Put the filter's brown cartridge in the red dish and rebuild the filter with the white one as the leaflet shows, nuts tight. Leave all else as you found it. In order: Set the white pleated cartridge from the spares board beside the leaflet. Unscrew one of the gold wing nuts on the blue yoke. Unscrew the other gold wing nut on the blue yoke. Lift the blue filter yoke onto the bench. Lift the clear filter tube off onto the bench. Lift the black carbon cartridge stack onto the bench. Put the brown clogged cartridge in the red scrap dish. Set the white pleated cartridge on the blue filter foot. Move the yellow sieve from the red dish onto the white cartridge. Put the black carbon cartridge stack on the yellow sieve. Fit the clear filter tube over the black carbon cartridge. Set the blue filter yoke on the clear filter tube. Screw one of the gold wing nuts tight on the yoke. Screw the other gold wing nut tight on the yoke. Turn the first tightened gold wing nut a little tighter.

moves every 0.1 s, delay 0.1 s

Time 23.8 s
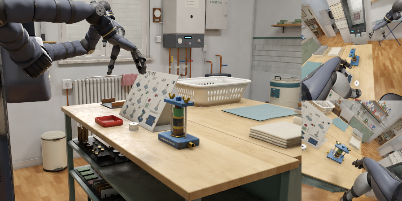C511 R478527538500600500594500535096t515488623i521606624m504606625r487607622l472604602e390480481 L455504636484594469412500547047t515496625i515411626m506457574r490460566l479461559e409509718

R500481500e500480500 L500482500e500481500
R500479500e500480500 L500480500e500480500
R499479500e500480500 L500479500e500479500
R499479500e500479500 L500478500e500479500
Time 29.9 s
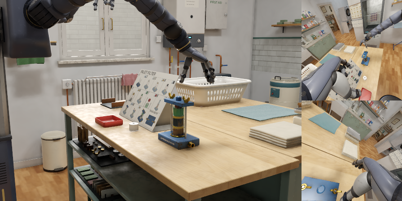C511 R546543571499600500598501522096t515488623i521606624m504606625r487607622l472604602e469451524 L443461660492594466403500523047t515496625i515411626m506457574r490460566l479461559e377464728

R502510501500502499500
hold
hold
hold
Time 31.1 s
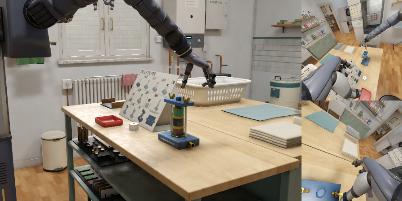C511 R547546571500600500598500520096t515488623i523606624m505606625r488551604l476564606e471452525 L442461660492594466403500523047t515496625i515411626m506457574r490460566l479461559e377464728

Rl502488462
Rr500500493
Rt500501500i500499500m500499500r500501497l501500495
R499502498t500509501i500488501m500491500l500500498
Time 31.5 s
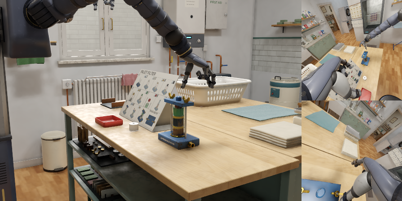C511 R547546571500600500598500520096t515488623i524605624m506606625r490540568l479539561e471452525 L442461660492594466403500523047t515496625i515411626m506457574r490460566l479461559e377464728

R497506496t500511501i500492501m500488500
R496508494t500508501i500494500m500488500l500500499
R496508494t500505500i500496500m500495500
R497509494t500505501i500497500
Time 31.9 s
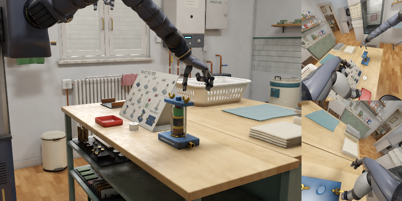C511 R546548569500600500598500520082t515498624i524596625m506594625r490540566l478539560e470453524 L442461660492594466403500523047t515496625i515411626m506457574r490460566l479461559e377464728

R497509495t500514501i500493501m500495500r500500498l501500498
R497509496t500505500i500498500m500497500r500500499l501500500
R498510498t500509500i500495500m500494500r500500498l500500498
R499511499t500493499i500502499m500502500r500500501l500500501
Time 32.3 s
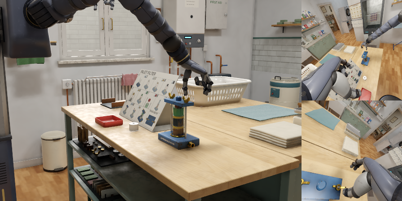C511 R545553567500600500598500520067t515508625i524590626m506590625r490540565l479539559e470456523 L442461660492594466403500523047t515496625i515411626m506457574r490460566l479461559e377464728

R500511499i500502500
R500511500i500503500
R500510500t500497500
R504507499
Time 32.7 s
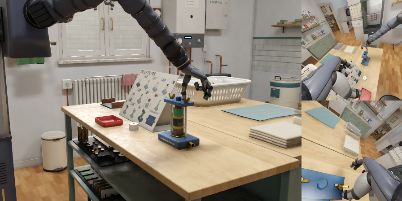C511 R544557567500600500598500520075t515502624i524592625m506592625r490540566l479539560e471458524 L442461660492594466403500523047t515496625i515411626m506457574r490460566l479461559e377464728

R512502499
R516500503
R516500509
R512499514t500503500
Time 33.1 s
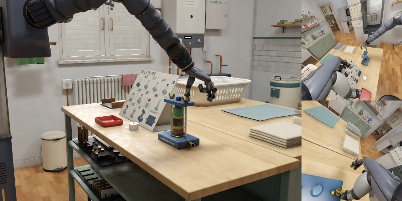C511 R549559567500600500598500521079t515498624i524592625m506592625r490540566l479539560e474458529 L442461660492594466403500523047t515496625i515411626m506457574r490460566l479461559e377464728

R506499518t501505500
R499499519t502506501
R492499518t505505501
R486499513t506504501
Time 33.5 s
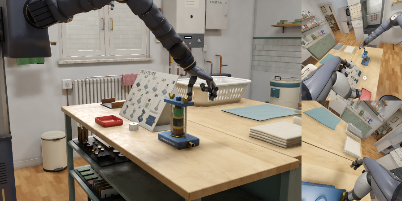C511 R551559574500600500598500521076t511501624i524592625m506592625r490540566l479539560e477458535 L443461660492594466403500523047t515496625i515411626m506457574r490460566l479461559e377464728

R481499507
R480500499t505499500
R483500491t503497500
R488500485t501495500
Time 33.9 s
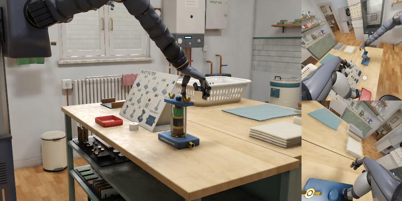C511 R544558576500600500598500521071t517506625i524592625m506592625r490540566l479539560e475458530 L442461660492594466403500523047t515496625i515411626m506457574r490460566l479461559e377464728

R494500482t499494500
R501500481t498494499
R508500483t496495499
R514500488
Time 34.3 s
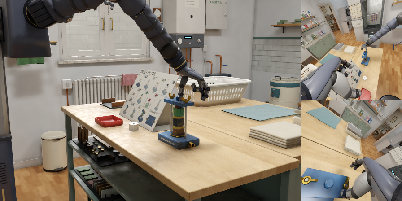C511 R543558569500600500598500520076t520501625i524592625m506592625r490540566l479539560e472459524 L442461660492594466403500523047t515496625i515411626m506457574r490460566l479461559e377464728

R518500495t494499499
R518500502t494501500
R517499509t494504500e510496523
R512499514e508497520
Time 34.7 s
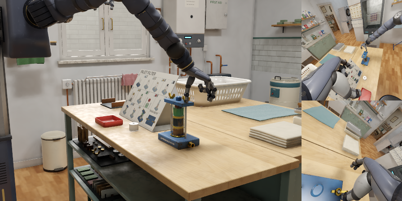C511 R549558567500600500598500520081t515496624i524592625m506592625r490540566l479539560e474457529 L442461660492594466403500523047t515496625i515411626m506457574r490460566l479461559e377464728

R506499518t498506501e507500516
R499500519t501505501e504500510
R492499518t504505501
R485499513t506504501
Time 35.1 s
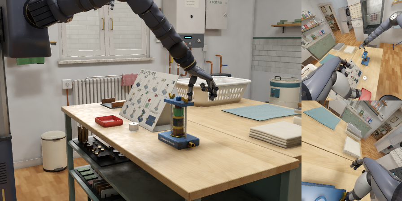C511 R551558574500600500598500521076t508501624i524592625m506592625r490540566l479539560e477457536 L442461660492594466403500523047t515496625i515411626m506457574r490460566l479461559e377464728

R481500507t508502501
R481500500t508499500
R482499493t507496500
R487500486t504495500
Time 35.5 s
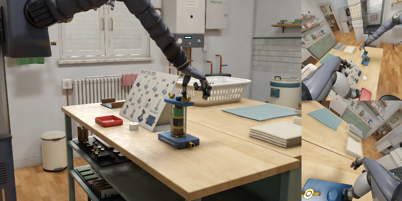C511 R544558576500600500598500521070t516507625i524592625m506592625r490540566l479539560e475457531 L443461660492594466403500523047t515496625i515411626m506457574r490460566l479461559e377464728

R493500481t501494500
R501501481t499494499
R508500483t497495499
R514500488t495495499
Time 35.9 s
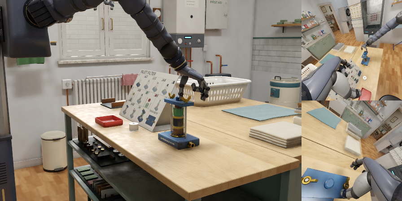C511 R543558568500600500598500520076t521501624i524592625m506592625r490540566l479539560e472457525 L442461660492594466403500523047t515496625i515411626m506457574r490460566l479461559e377464728

R518500495t494498500
R518500502t493500500
R517499508t493503500
R512499514t495506500
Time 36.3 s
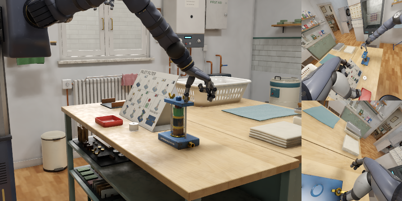C511 R549558567500600500598500520082t516495624i524592625m506592625r490540566l479539560e475456530 L442461660492594466403500523047t515496625i515411626m506457574r490460566l479461559e377464728

R506499518t498507501
R499500519t501506501
R492499519t503506501
R485499514t506504501
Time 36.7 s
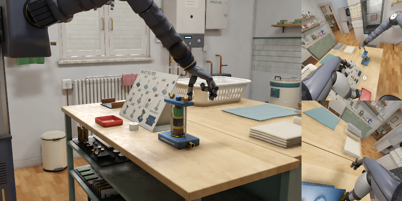C511 R551558574500600500598500521076t508501624i524592625m506592625r490540566l479539560e477456537 L443461660492594466403500523047t515496625i515411626m506457574r490460566l479461559e377464728

R481499508t508502501
R481500500t508498501
R482500493t507496500
R487500486t504495500
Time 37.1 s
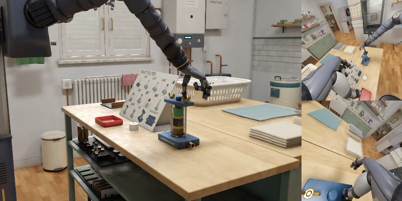C511 R544558576500600500598500521070t516507625i524592625m506592625r490540566l479539560e475456532 L443461660492594466403500523047t515496625i515411626m506457574r490460566l479461559e377464728

R493500481t502494499
R501500482t499494499
R509500485t497494499
R510500490t495495499
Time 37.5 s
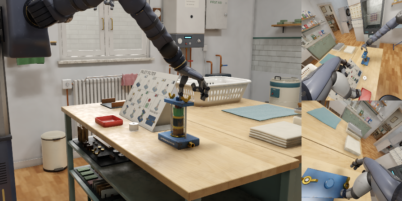C511 R543558569500600500598500520075t521502625i524592625m506592625r490540566l479539560e472457525 L442461660492594466403500523047t515496625i515411626m506457574r490460566l479461559e377464728

R506499495t494497499
R502499499t493500500
R501499500500500499500t493502500
Rt494503500
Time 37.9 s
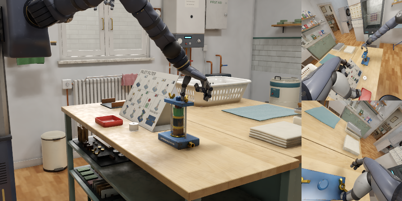C511 R545558567500600500598500520081t517497624i524592625m506592625r490540566l479539560e473456526 L442461660492594466403500523047t515496625i515411626m506457574r490460566l479461559e377464728

R500500499t495505500
hold
R501500499t497505501
R507501499
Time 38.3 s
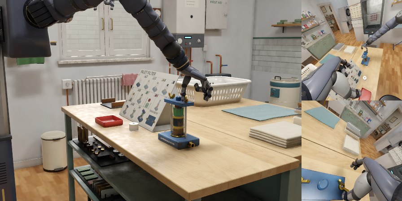C511 R545558567500600500598500520078t514499624i524592625m506592625r490540566l479539560e472457526 L442461660492594466403500523047t515496625i515411626m506457574r490460566l479461559e377464728

R515501499
R517501504t498505500e511494527
R515500511e511495528
R509499517t500505500e507498519
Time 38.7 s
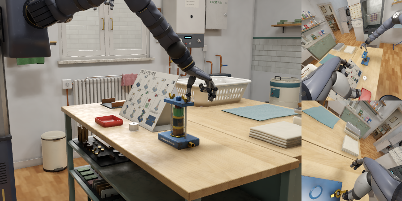C511 R551558568500600500598500520077t511501624i524592625m506592625r490540566l479539560e476455535 L442461660492594466403500523047t515496625i515411626m506457574r490460566l479461559e377464728

R503499519t502505501e505502511
R495499518t504504501
R488499515t506503501
R484500509t506500501
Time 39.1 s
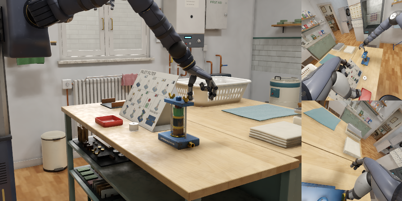C511 R550558575500600500598500520072t510505624i524592625m506592625r490540566l479539560e477455538 L443461660492594466403500523047t515496625i515411626m506457574r490460566l479461559e377464728

R481500503t506498500
R481500496t505495500
R484500489t503494499
R491500484t501493499
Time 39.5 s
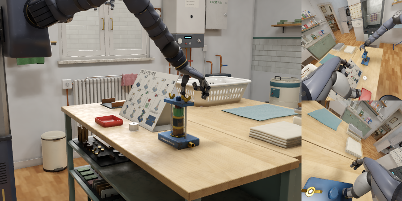C511 R543558575501600500598499520071t518506625i524592625m506592625r490540566l479539560e474456529 L442461660492594466403500523047t515496625i515411626m506457574r490460566l479461559e377464728

R497500480t499493499
R505500481t498495499
R511500485t496496499
R515500491t495497500
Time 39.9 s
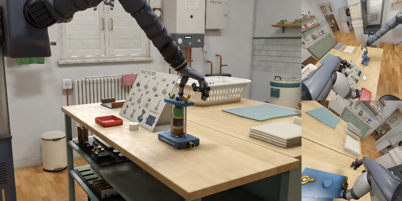C511 R543558568500600500598499520077t520500624i524592625m506592625r490540566l479539560e472456526 L442461660492594466403500523047t515496625i515411626m506457574r490460566l479461559e377464728

R518500498t494499500
R518499505t494502500
R515499511t494506500
R509500516t498505501
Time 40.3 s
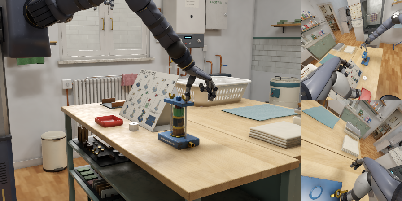C511 R551558569500600500598500520079t513498624i524592625m506592625r490540566l479539560e476454535 L442461660492594466403500523047t515496625i515411626m506457574r490460566l479461559e377464728

R502499517t501503501
R499490511e500491508
R498482504t502501500e497484505
R496480503e496485500
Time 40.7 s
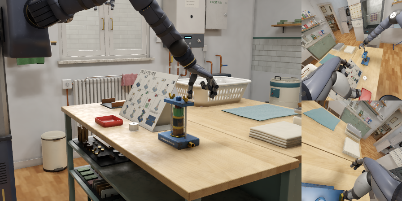C511 R552555573501600500598500520076t514501625i524592625m506592625r490540566l479539560e477453539 L443461660492594466403500523047t515496625i515411626m506457574r490460566l479461559e377464728

R493484506e495488496
R486489516500500501500e496491496
R478492526e496492497
R473495532500500500500
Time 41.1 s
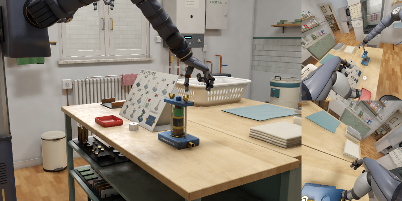C511 R546549580500600500598500520076t515501624i524592625m506592625r490540566l479539560e475447538 L442461660492594466403500523047t515496625i515411626m506457574r490460566l479461559e377464728

R472496533
R475499528
R480502522
R488506513
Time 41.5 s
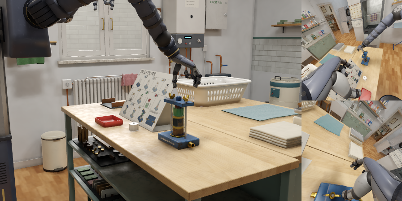C511 R535548592500600500598500520076t515501624i524592625m506592625r490540566l479539560e475447538 L442461660492594466403500523047t515496625i515411626m506457574r490460566l479461559e377464728

R495507506
R498505502
hold
R500500500
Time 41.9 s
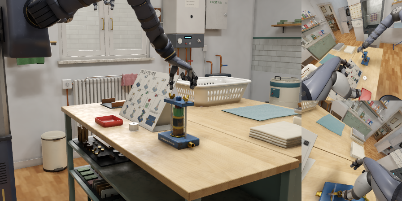C511 R534550594500600500598500520076t515501624i524592625m506592625r490540566l479539560e476448539 L443461660492594466403500523047t515496625i515411626m506457574r490460566l479461559e377464728

hold
R499500499
R497503494
R495506488
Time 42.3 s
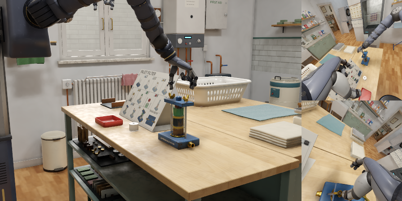C511 R533550594500600500598500520076t515501624i524592625m506592625r490540566l479539560e476448539 L442461660492594466403500523047t515496625i515411626m506457574r490460566l479461559e377464728

R495511488
R496515492
R498516496
R501514499
